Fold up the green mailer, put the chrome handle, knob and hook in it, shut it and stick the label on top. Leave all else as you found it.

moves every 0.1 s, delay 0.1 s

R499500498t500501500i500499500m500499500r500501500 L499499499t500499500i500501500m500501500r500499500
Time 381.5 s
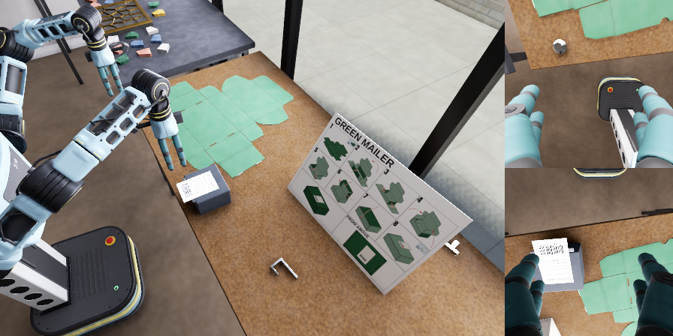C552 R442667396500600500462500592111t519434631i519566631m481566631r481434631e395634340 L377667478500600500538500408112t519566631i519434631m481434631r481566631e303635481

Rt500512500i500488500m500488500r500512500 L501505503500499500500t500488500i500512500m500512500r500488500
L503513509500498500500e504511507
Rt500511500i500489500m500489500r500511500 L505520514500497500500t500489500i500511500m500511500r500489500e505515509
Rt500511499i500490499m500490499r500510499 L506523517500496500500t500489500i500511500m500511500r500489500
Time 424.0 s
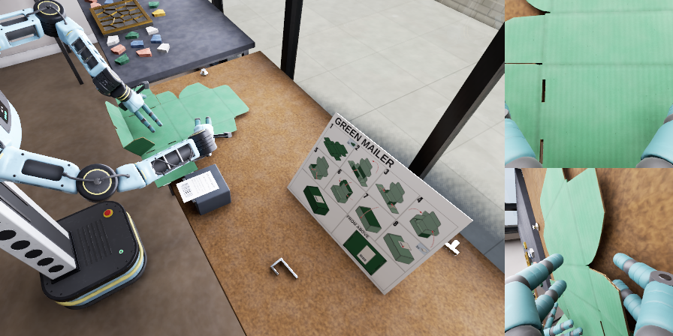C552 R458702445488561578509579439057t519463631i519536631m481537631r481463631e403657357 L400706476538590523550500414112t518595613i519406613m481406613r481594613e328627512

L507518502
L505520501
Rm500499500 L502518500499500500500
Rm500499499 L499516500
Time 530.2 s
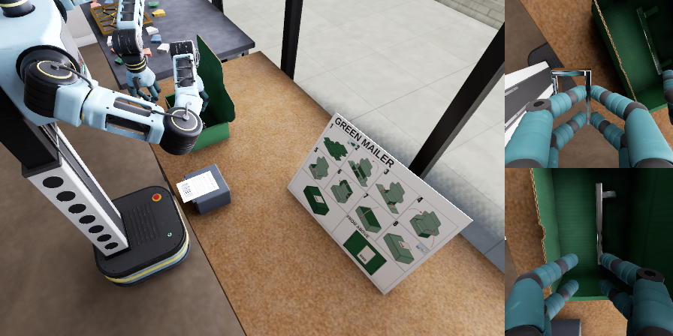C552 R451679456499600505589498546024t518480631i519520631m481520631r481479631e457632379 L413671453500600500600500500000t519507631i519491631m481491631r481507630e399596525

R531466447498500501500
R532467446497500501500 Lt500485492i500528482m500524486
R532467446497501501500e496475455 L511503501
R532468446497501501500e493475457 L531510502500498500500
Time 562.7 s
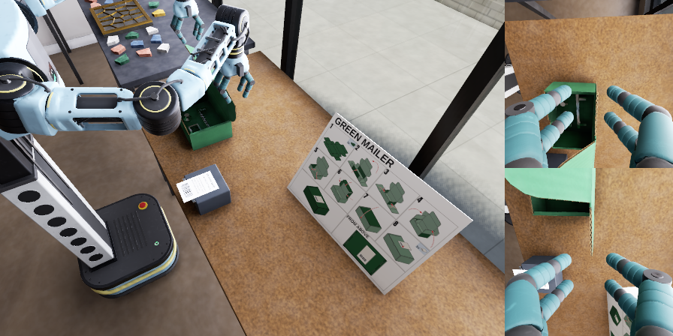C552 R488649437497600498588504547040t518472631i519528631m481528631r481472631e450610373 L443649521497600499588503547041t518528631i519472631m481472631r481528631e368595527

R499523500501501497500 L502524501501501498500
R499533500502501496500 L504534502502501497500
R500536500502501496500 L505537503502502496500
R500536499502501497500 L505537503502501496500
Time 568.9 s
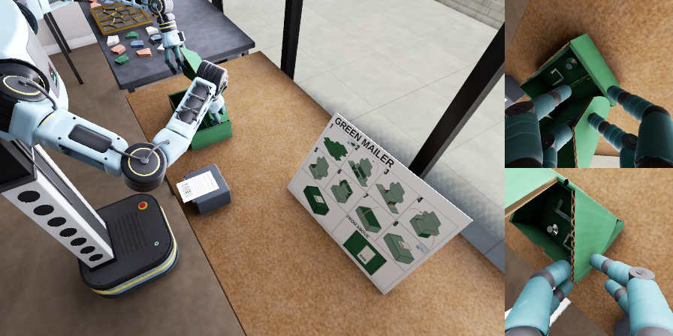C552 R465672439484591539583534455001t521491632i519508629m481528631r481472631e442631349 L433672503522590463515535593041t518528631i519472631m481491630r481506628e348609537

R484505511511522499500t497509494 L499507480495478490500
R484506510511522497500t496511493 L499508481496479490500
R484512506511516493500t496513492 L496513483499484487500
R483517500511510489500t497516491 L491518486502490485500
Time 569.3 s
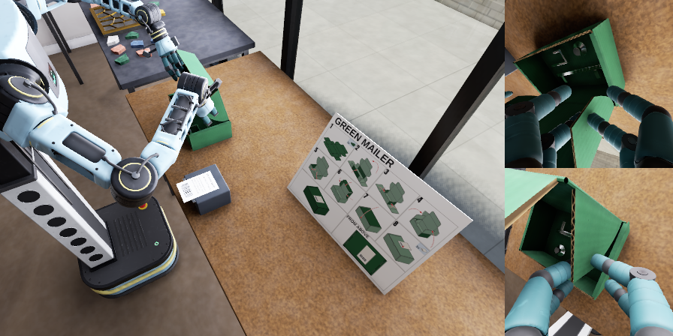C552 R460674443499585553570539440000t518494630i519510629m481528631r481472631e438634342 L433674497542584467495539592041t518528631i519472631m481490630r481505628e340611539

R484523495510503486500t499516491 L487523489506497484500
R486526493508498484500t502516491 L485526492508501484500
R488528492506496484500e484501480 L486528495508504485500
R490528491505495486500 L487527496508505487500
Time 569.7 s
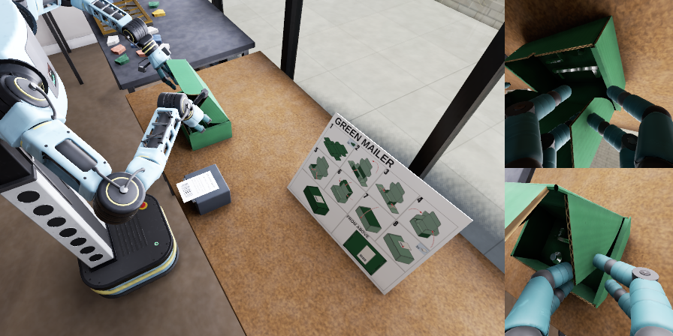C552 R456680441515577562573534440000t517496629i519511629m481528631r481472631e431637334 L430681494558577475497533594041t518528631i519472631m481490630r481505628e333614539

R493520494503496491500 L491520498505504491500
hold
hold
R499501499
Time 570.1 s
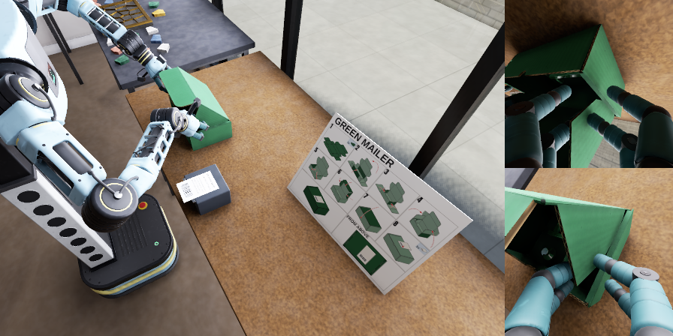C552 R454686440521573565578528444000t518496629i519512629m481528631r481472631e428637329 L427687493565572477504528596041t518528631i519472631m481490630r481505628e328618539

hold
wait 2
R499501500501499500500t500501500i500495499
Rt500499500i500499500
R500501499t500498500i500502500m500502500r500498500
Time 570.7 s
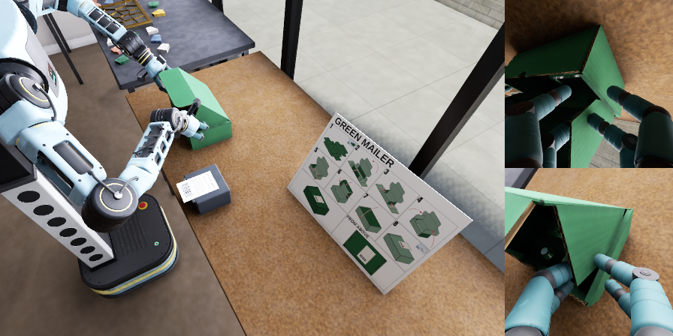C552 R454687440521573565578528445000t518496629i519512629m481528631r481472631e427637329 L427687493565572477504528596041t518528631i519472631m481490630r481505628e328618539

R500501499t500497499i500505500m500505500r500495500
Rt500484500i500512501m500511500r500489500
R498501499499498499500t500470501i500527501m500520500r500480500
R491499493496495495500t500472502i500523502m500514500r500486500
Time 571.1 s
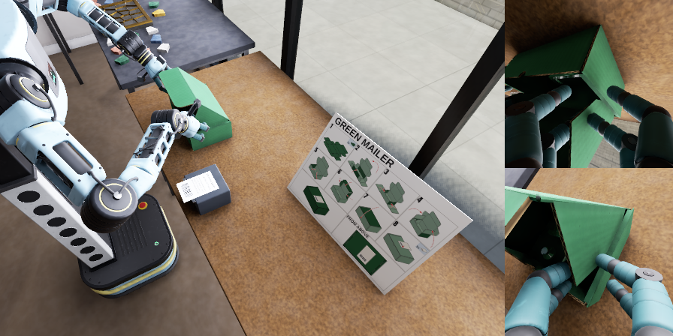C552 R454687439520572566579528445011t518490629i519517629m481532631r481468631e427636329 L427687493565572477504528596041t518528631i519472631m481490630r481505628e328618539

R484498486493491491500i500515501m500506500r500494500
R482494477492491489500i500505500m500497499r500503499
R486491470492493491500m500493500r500507500
R495488461492497493500
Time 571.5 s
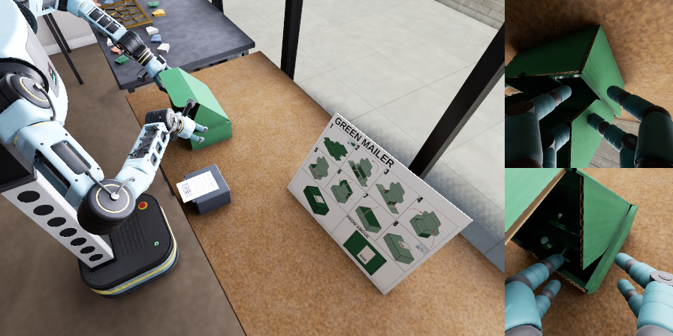C552 R450686436521575563585518450059t518463631i519538631m481544631r481456631e427634326 L427687493565572477504528596041t518528631i519472631m481490630r481505628e328618539

R505487456492500495500r500504500
R510485461491496495500
R512481472490489494500
R509477490490480494500
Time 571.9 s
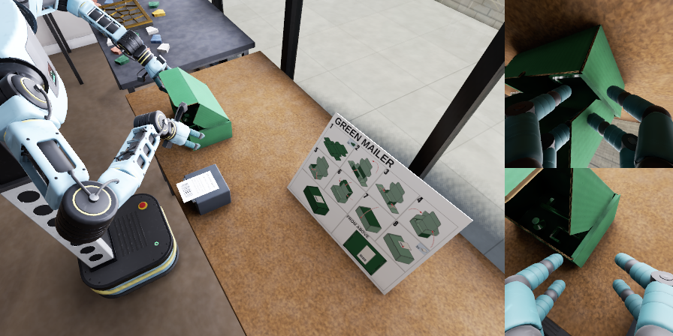C552 R450682422525579556587507452060t518462631i519538631m481538631r481462631e425622317 L427687493565572477504528596041t518528631i519472631m481490630r481505628e328618539

R506474505490472494500
R503472514490467494500
R501472518490465494500
R500471519490464494500
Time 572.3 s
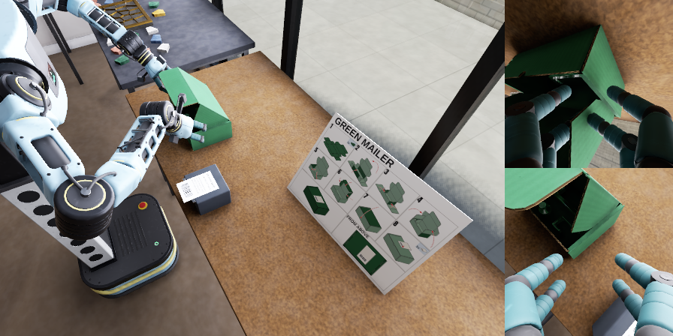C552 R453674421516584552597495478060t518462631i519538631m481538631r481462631e427619318 L427687493565572477504528596041t518528631i519472631m481490630r481505628e328618538

R500472520490464494500
R500471520490464494500
R500471520490465494500
R500471520489465494500
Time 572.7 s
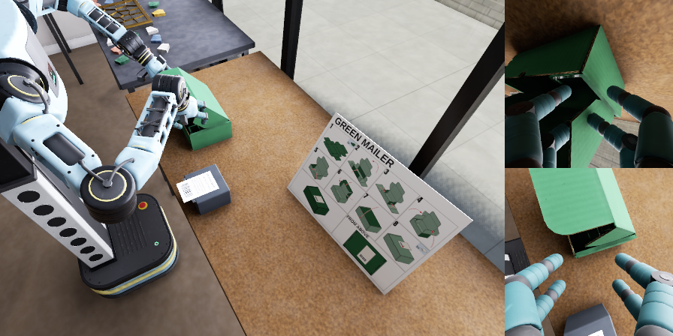C552 R453665428501589546597488520060t518462631i519538631m481538631r481462631e435623328 L427687493565572477504528596041t518528631i519472631m481490630r481505628e328618539

R500472521489466495500
R499473528487468497500
R497474537484473501500e526488575
R494482547481488507500
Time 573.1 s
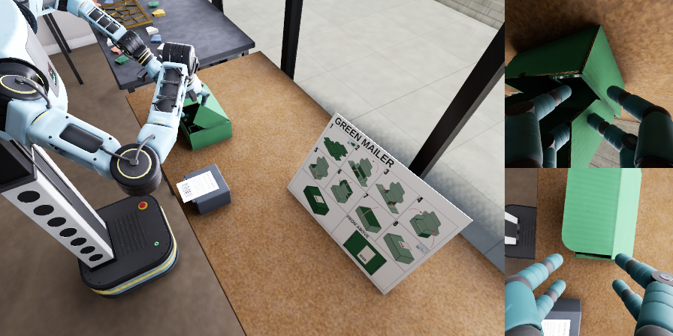C552 R453656435490594532580489558060t518462631i519538631m481538631r481462631e444624345 L427687493565572477504528596041t518528631i519472631m481490630r481505628e328618539

R491492553479505512500
R488501555479518514500e502482583
R488508552480523514500e494483575
R488518538485520510500e491492554
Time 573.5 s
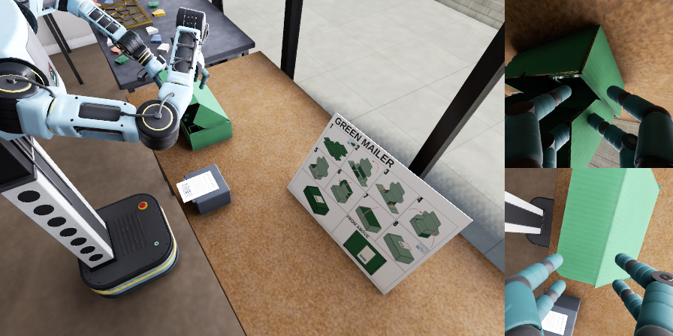C552 R450652452477597509577513562060t518462631i519538631m481538631r481462631e449619374 L427687493565572477504528596041t518528631i519472631m481490630r481505628e328618539

R487527523491514506500e491503531
R488530509
R490528502
R494518499
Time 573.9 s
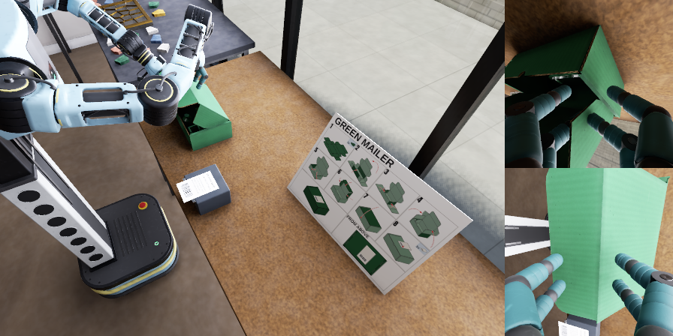C552 R446659462468595499585529544060t518462631i519538631m481538631r481462631e446618388 L427687494565572477504528596041t518528631i519472631m481490630r481505628e328618539

R497509498501501499500
hold
L500499498
hold
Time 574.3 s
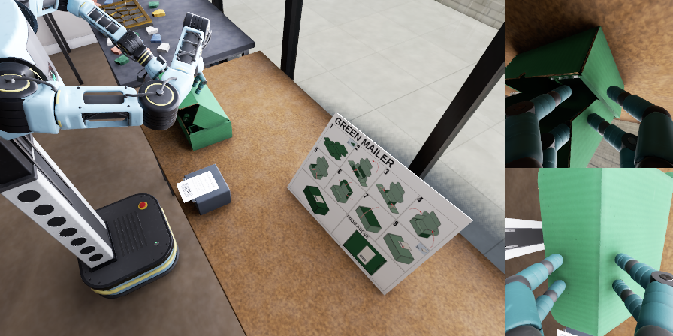C552 R445663462469595500586528544060t518462631i519538631m481538631r481462631e446620388 L427687493565572477504528596041t518528631i519472631m481490630r481505628e328618538

hold
Lm500507497r500496498
Rr500501500 Lm500499500r500499500
Lt500502500i500498500m500498500r500502500
Lt500505500i500495500m500496500r500504500
Lt500511500i500489500m500483500r500519502
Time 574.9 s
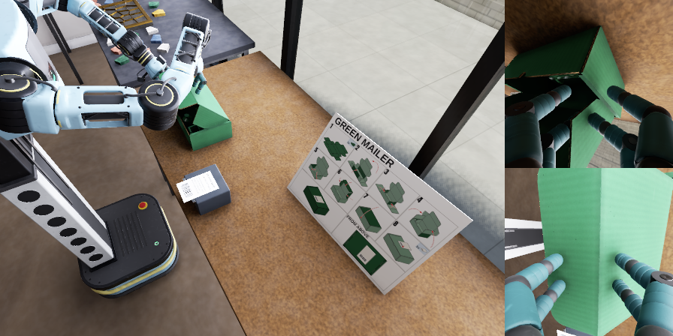C552 R445663462469595500586528544060t518462631i519538631m481538631r481462631e446620387 L427687493565572476504528596042t518529631i519471631m481488631r481507628e328618539

Lt500521500i500479500m500466500r500542501
Lt500530500i500470500m500458501r500552501
Lt500530497i500469497m500463500r500541501
Lt500517499i500480499m500473499r500525500
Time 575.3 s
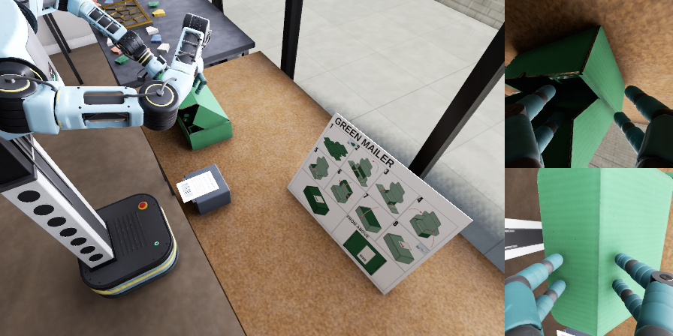C552 R445663462469595500586528543060t518462631i519538631m481538631r481462631e446620387 L427687493565572476504528596092t518556632i519447632m481454632r481548631e328618538

Lt500505500i500491500r500512500
Li500498501
hold
Li500501500
Rm500500499
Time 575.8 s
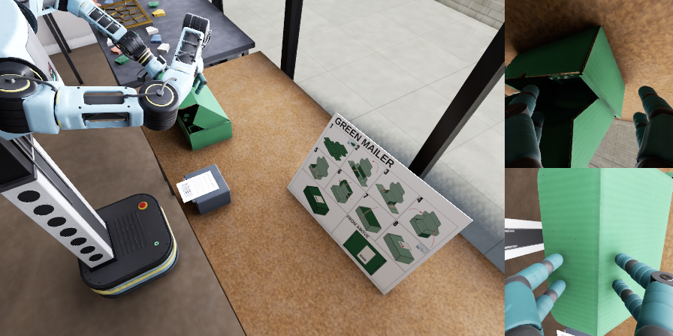C552 R444664462469595500586528543060t518462631i519538631m481538631r481462631e446620387 L427687493565572476504528596112t518566631i519434631m481434631r481566631e328618539

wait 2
L495499498503502500500
R499500499m500500501 L488498496507505500500
L480497495511508500500
L473495497513509501500
L470492505513507502500
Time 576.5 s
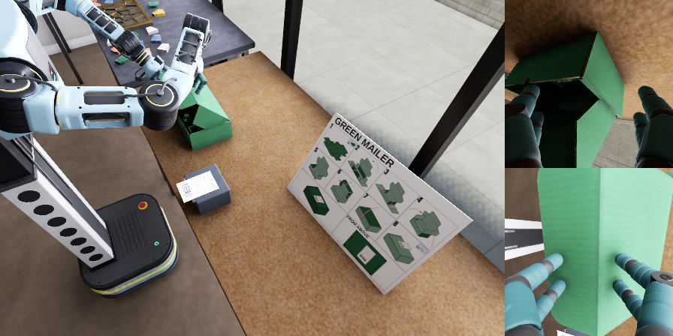C552 R444664462469595500586528543060t518462631i519538631m481538631r481462631e446620388 L424687493564574478509522597112t518566631i519434631m481434631r481566631e326617539

L469489515510503502500
L470488526508499503500
L470489536507496504500
R498503498501500497500 L482486537511499508500
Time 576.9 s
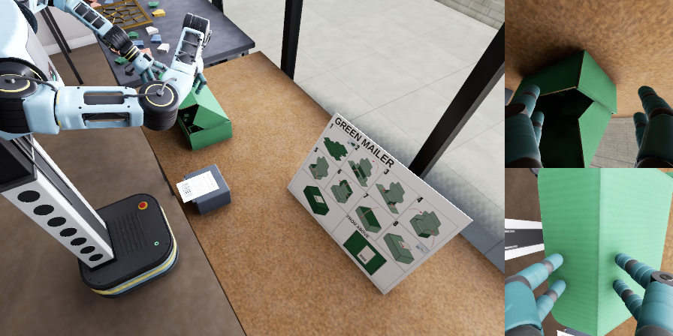C552 R444664462469595500586528543060t518462631i519538631m481538631r481462631e446620388 L414684497561577484513509599112t518566631i519434631m481434631r481566631e317613539

R496506497504500493500 L501480531517507515500e512488504
R495509496506500488500 L520474524522516522500
R495511496508500486500m500499500 L530469519524521526500
R495512495508500485500 L533468517525523528500
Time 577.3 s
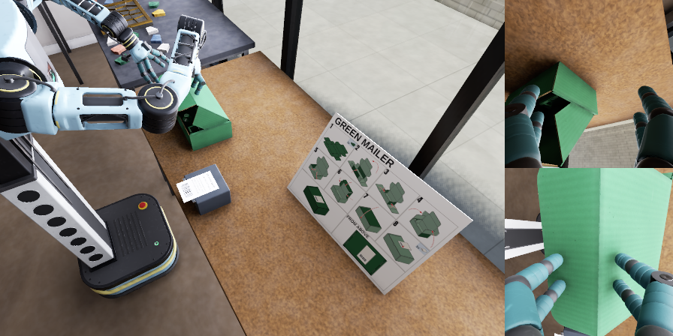C552 R443665462476597503587520544060t518462631i519538631m481539631r481462631e446621385 L411678509550587496518495598112t518566631i519434631m481434631r481566631e317608539

R494512495508500485500 L533466516525523528500
R493510495507500486500 L533467515526523527500
R494508496506500489500e501503491 L533468514526523527500e576478481
R496506497504500492500 L535473511525526524500
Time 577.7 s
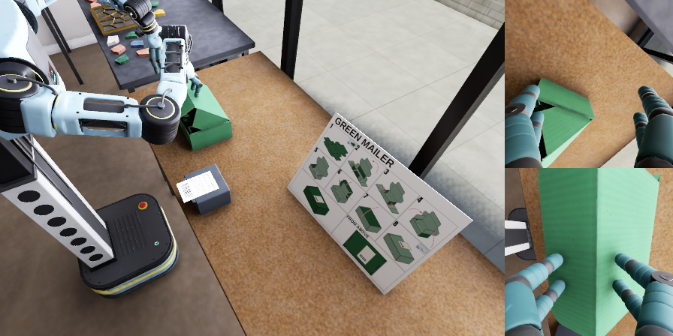C552 R442669461493599512589500545060t518462631i519538631m481538631r481461631e447623378 L422668516521597513548478585112t518566631i519434631m481434631r481566631e340604539

L537481508522530520500
L538491503517535514500
L538501499512539508500
L538508495507542505500
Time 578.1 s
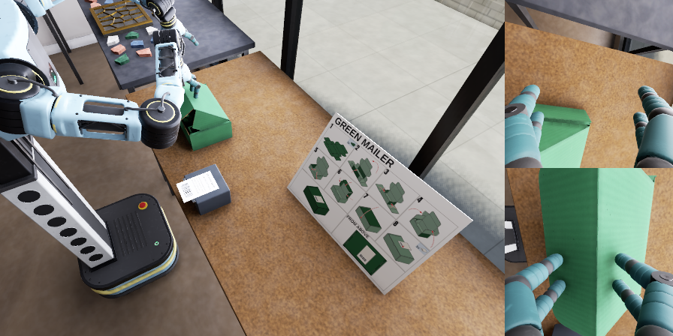C552 R442670461500599515589493545060t518462631i519538631m481538631r481462631e447624376 L433661520505594533578476557112t518566631i519434631m481434631r481566631e361599532

L538512494505543503500
L538513493504543502500
L538514492504543502500
L537515488503544501500
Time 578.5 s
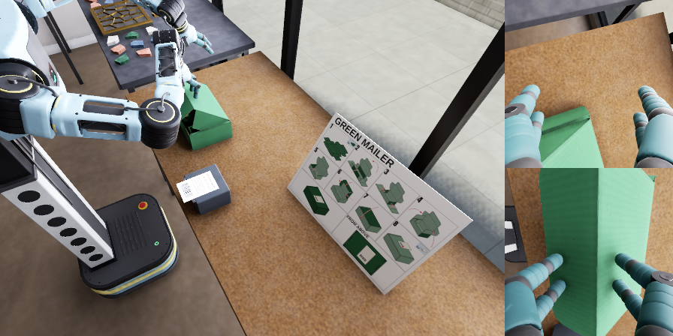C552 R442670461500599515589493545060t518462631i519538631m481538631r481462631e447624376 L447665518516592534597478512112t518566631i519434631m481434631r481566631e367600527

L537517483504544500500
L536519476504544499500
L535520468504543498500
L534522463504543498500
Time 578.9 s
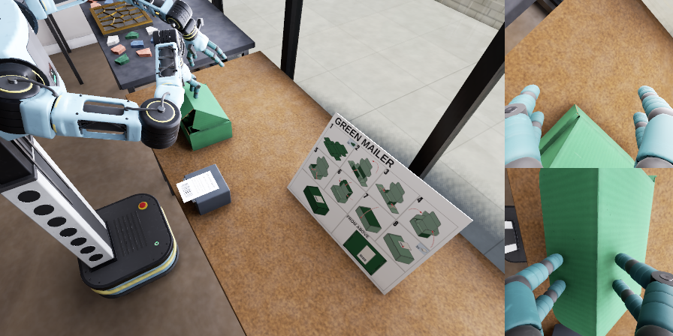C552 R442670461500599515589493545060t518462631i519538631m481538631r481462631e447624376 L459671513530592526591481462112t518566631i519434631m481434631r481566631e372603524

L534522461504543497500
L532525461504542497500
L527529462504539497500
L517533469503530498500
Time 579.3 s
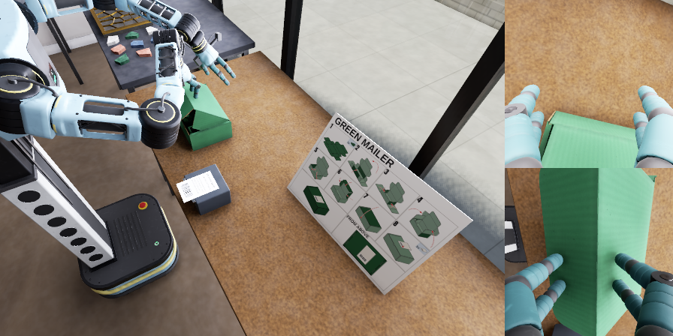C552 R442670461500599515589493545060t518462631i519538631m481538631r481462631e447624376 L471679501541590512561483423112t518566631i519434631m481434631r481566631e378609517

L504536478502518498500
Rr500501501 L494534486e502515493
L488528490500503499500
L488518493
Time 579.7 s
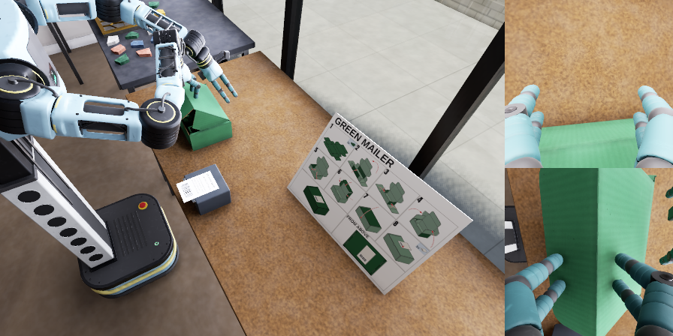C552 R442670461500599515589493545060t518462631i519538631m481538631r481462631e447624376 L475690492544590504538485409112t518566631i519434631m481434631r481566631e381615512

L492509496
Rr500501500
hold
L499500499
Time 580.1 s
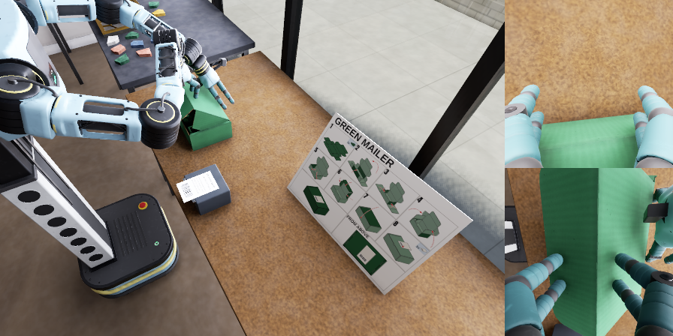C552 R442670461500599515589493545060t518462631i519538631m481538631r481462632e447624376 L472695491544590503537485409112t518566631i519434631m481434631r481566631e380617513

hold
R499502500501500499500
R501507500504500494500
R502512501506500489500r500501499
R505515502507499488500 L499499499500500499500
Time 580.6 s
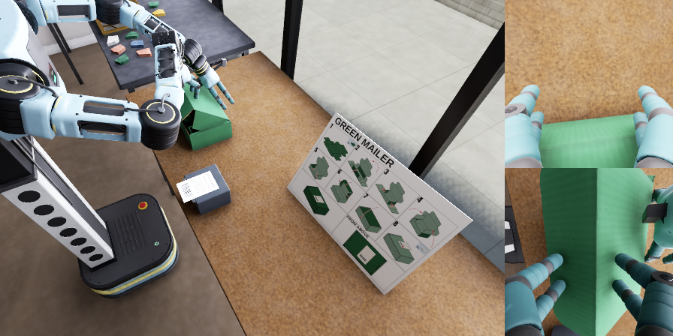C552 R442672461503598517589489544060t518462631i519538631m481538631r481461631e447624376 L472695491544590503537484409112t518566631i519434631m481434631r481566631e381617512

R507516503505499490500
R510515504r500503500
R511515505
R508515503501500498500
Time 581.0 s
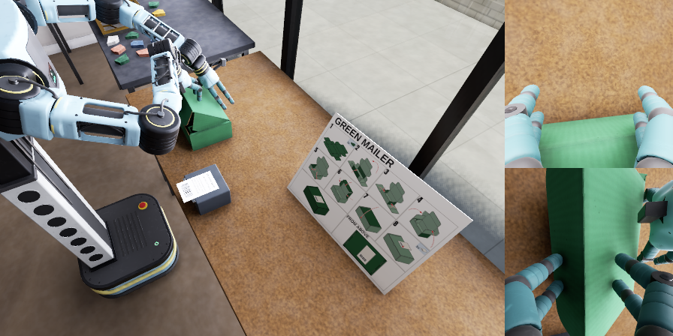C552 R444677462513597522587478544060t518462631i519538631m481538631r481460630e447626374 L472695490545589503537484409112t518566631i519434631m481434631r481566631e380617513

R503515501502500496500r500505501
R496515498503500495500r500506501
R492514496504500494500
R493510496r500506500
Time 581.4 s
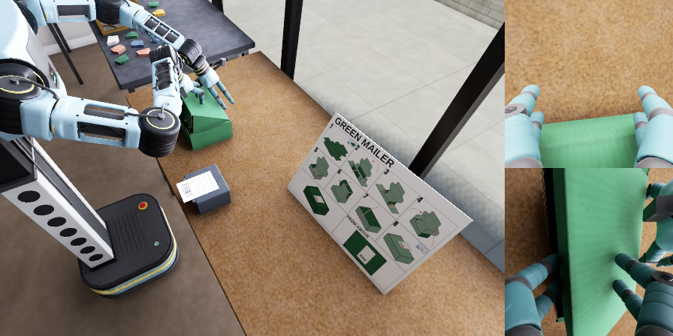C552 R445681462517596524586474544061t518461631i519538631m481539631r481460631e446628374 L472695490545589503537484409112t518566631i519434631m481434631r481566631e380617513

Rt500501499m500499500r500506500 Lr500500499
Rt500503500i500495500m500494500
R499502500t500506499i500490499m500488499r500510499
Rm500488500
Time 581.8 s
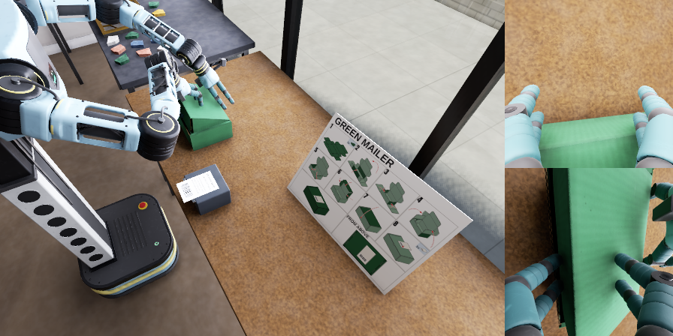C552 R444683462520595526585470543058t518462631i519537631m481541631r481460631e445629372 L472695490545589503537484409112t518566631i519434631m481434631r481566631e380617513

Ri500493500m500489500r500509500
Rt500501500i500497500m500492500r500505500 L499499499
Ri500499500m500494500r500503500 Lm500501500
Rt500499500m500496500r500502499
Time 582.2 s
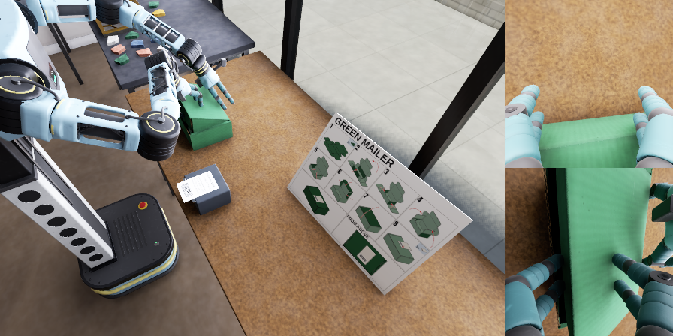C552 R444683462520594526585470543054t518464631i519535631m481540631r481462631e445629372 L472695490545589503537484409112t518566631i519434631m481434631r481566631e380617513

R497503499498500504500t500499500i500501500m500497500r500501499
R496506498496500509500r500501500 Lr500500501
R497507498493500514500t500499500i500501500m500497500
R500504499491500517500t500501500i500499500m500495500 Lm500499500
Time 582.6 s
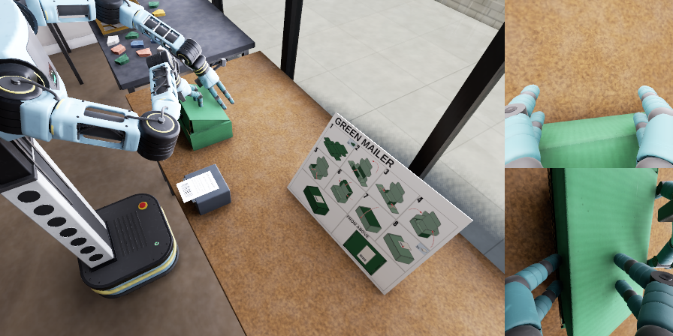C552 R443684461515596524586475544059t518462631i519537631m481541630r481460631e445629372 L472695490545589503537484409112t518566631i519434631m481435631r481566631e380617513

R503503502491500517500t500502500i500496500m500493500r500505500
R505506503493500514500i500497500
R506510503496500510500t500503500i500497500m500495501
R506513503497500507500t500503500i500499500m500497501r500504500
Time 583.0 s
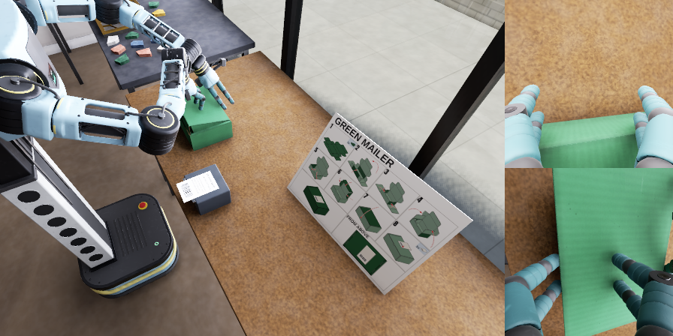C552 R444685462499599514589495545058t518460631i519534631m481539630r481459631e445629377 L472695490545589503537484409112t518566631i519434631m481434631r481566631e380617513

R506514503t500506500i500497500m500496501r500508500
R505513502t500510500i500493499m500494501r500515499e498501506
R502510501500500502500t500506500i500494499m500494500r500513499
R499506500t500497500i500506500m500506501r500499500
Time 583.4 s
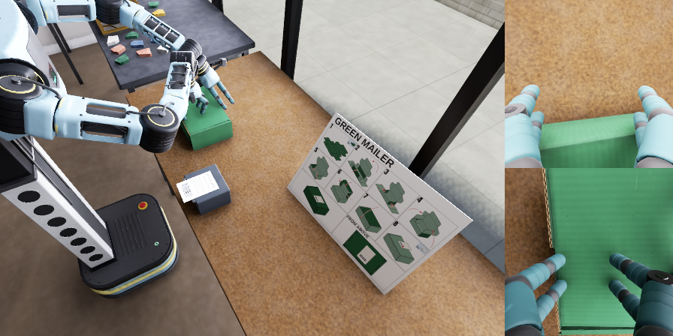C552 R446689463495599512589499545047t518466631i519530630m481532630r481466631e444630379 L472695490545589503537484409112t518566631i519434631m481434631r481566631e380617513

R497506499i500509501m500508501
Rm500510502 Lr500500499
Rm500510502
Rm500510502r500498500
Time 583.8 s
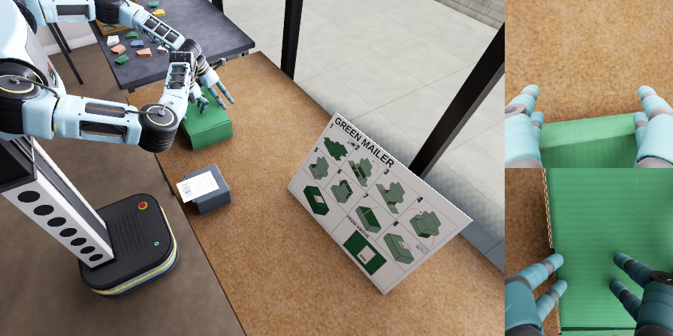C552 R446690462495599513589498545058t518462631i519537631m481534630r481463631e444630379 L472695490545589503537484409112t518566631i519434631m481434631r481566631e380617512

Rm500511502
Rm500512502
R500506500
Rm500513502 Lr500501500
R500505500m500514502 L500498500
R500497500m500515502 L504484502
R501488499m500516502 L507468504500499500500
R507473494 L504451509
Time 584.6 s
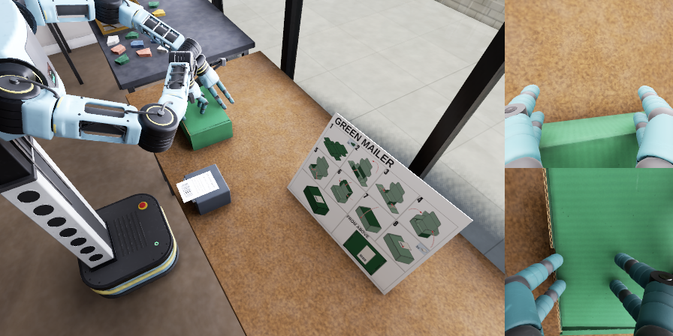C552 R445689462495599512589498545059t518462631i519538631m481536631r481462631e444630379 L472694490545589503537484409112t518566631i519434631m481434631r481566631e381616512

R513460485m500500499 L495444515
R522461470m500492499 L482449528
R529471458m500491499 L471461542
R534479450m500493499e506487457 L466472552
